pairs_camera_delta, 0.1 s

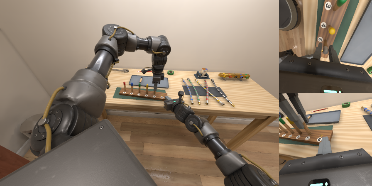R 187 34 734, -20 -35 92, 98 -13 16, 0. L 109 -35 743, 0 76 65, 15 -64 75, 23. Camera 535, 0 -76 -65

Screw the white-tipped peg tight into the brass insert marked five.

R: position x=+1 y=+5 z=+4 rotation rx=-1.1 ry=+0.2 rz=-0.1 | L: position x=+0 y=+2 z=+2 rotation rx=+0.0 ry=-21.4 rz=-18.8
